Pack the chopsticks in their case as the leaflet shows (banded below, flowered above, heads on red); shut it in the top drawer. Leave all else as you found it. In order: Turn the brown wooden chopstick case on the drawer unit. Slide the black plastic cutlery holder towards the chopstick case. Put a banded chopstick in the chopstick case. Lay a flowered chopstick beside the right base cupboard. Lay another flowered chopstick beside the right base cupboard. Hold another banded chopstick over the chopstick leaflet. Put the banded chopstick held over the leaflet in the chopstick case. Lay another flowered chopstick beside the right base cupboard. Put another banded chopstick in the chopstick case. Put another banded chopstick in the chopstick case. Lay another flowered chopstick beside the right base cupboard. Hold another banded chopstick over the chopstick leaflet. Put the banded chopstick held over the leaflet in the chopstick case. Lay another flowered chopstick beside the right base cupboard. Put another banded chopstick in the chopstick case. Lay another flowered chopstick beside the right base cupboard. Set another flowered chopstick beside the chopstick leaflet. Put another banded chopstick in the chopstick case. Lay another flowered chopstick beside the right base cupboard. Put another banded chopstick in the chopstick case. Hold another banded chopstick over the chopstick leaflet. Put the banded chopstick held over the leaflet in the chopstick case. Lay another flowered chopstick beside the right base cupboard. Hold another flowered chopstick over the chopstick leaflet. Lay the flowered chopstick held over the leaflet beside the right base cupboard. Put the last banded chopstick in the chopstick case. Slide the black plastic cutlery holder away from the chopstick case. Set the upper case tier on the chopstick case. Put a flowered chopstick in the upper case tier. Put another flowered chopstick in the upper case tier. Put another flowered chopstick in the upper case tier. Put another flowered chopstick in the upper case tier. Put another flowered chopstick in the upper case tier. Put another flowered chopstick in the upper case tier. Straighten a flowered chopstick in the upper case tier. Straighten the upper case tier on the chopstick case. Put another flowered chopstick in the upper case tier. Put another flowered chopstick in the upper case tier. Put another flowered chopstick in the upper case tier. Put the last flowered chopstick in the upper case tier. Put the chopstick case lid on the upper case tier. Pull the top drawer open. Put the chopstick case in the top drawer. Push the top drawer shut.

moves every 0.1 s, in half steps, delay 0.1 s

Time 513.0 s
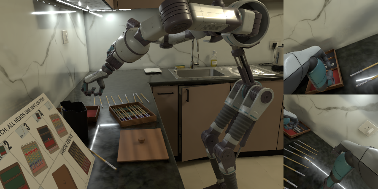C516 R460553674500600501402500482119t521486652i530630654m506630654e551530768 L428589571487599507597511523002t524458633i527425636m509446592e535489501

L513448411475500503500e532458466
L514450409475500503500e539482454
L513450406475500503500
L513450406475500503500
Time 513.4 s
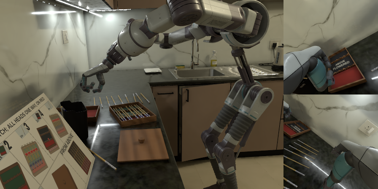C516 R460553674500600501402500482119t521486652i530630654m506630654e551531768 L431579551484598490596518520002t524458633i527425636m509446592e543482493

L514452409476500501500
L514454409476498501500e539490461
L513452406476498501500e538494463
L514456404474498500500e537484469
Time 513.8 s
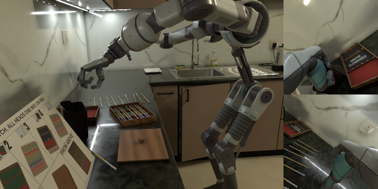C516 R460553674500600501402500482119t521486652i530630654m506630654e551531768 L433568531483595473596523517002t524458633i527425636m509446592e551478484

L512454405474498500500e537480472
L510452407477496499500e537498469
L514456404477494499500e538504467
L514460404476496496500e535496472
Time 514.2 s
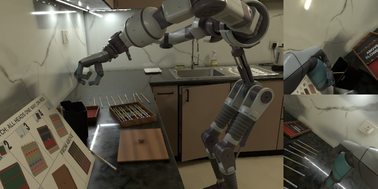C516 R460553674500600501402500482119t521486652i530630654m506630654e551531768 L436558511483589457596525515002t524458633i527425636m509446592e560476477

L512458405476496496500
L511458402476494496500e535504472
L514462404476494496500
L514462402478494498500
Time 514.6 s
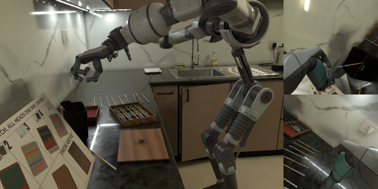C516 R460553674500600501402500482119t521486652i530630654m506630654e551531768 L439549490487580442596525514002t524458633i527425636m509446592e567476471

L512462405478494498500
L510470418481494497500e518492490
L507474433483494496500e517502489
L505480451488496497500e513516487
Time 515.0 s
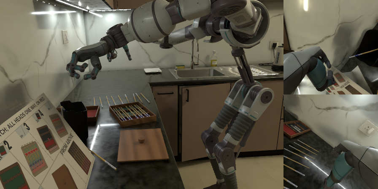C516 R460553674500600501402500482119t521486652i530630654m506630654e551531768 L441542471491572431596526514002t524458633i527425636m509446592e573476467

L506492466492498497500
L501492479496498500500
L500494488
L500498496498500499500
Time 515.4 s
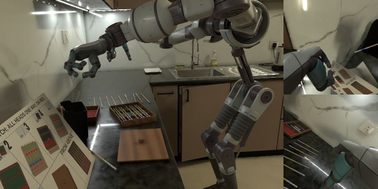C516 R460553674500600501402500482119t521486652i530630654m506630654e551531768 L442539464493568427596525515002t524458633i527425636m509446592e575478466

hold
hold
hold
L484522521503492492500
L469542540506484487500
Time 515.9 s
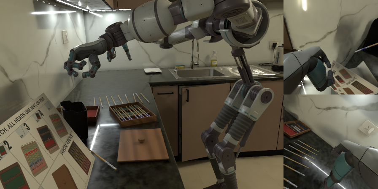C516 R460553674500600501402500482119t521486652i530630654m506630654e551531768 L442539464494568427596524514002t524458633i527425636m509446592e575478466

L458556554506480483500
L459554552508482481500e413508565
L466546545506484483500
L477534535506486487500
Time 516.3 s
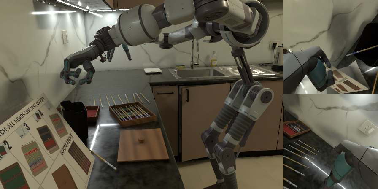C516 R460553674500600501402501482119t521486652i530630654m506630654e551531768 L436549473510571430596513527002t524458633i527425636m509446592e559480476

L484524525503490492500
L487516516502494494500
L492512509
L494506506501498498500
